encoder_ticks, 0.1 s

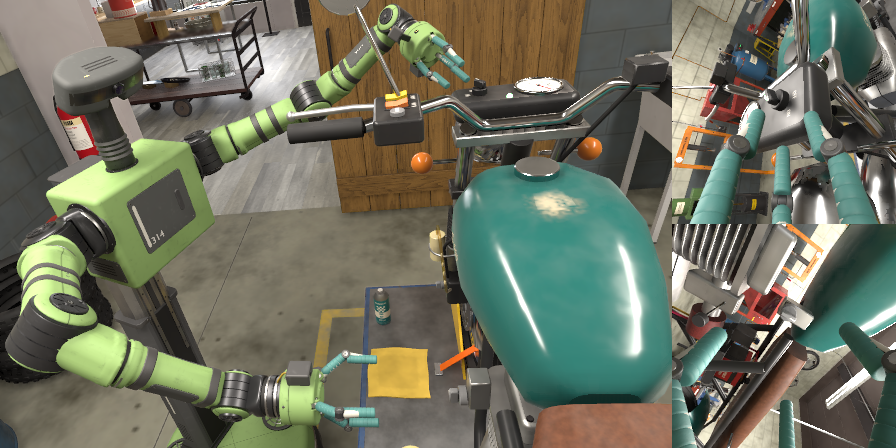R joints 104 36 -147 90 -46 -48 -173, 701 -188 1092, 93 36 -3, -31 85 43, 102. L joints 102 43 -44 41 -81 76 -68, 680 342 1420, 75 -58 -32, -66 -58 -48, 42. Torso joints 800. Camera 922 -579 1714, -44 71 -55, 89 44 -14
3237,2459,380,3076,1521,1502,85,102,3208,2535,1551,2520,1121,2908,1275,42,800

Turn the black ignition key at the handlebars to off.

3243,2461,377,3081,1523,1503,85,102,3217,2535,1540,2516,1128,2907,1275,42,814
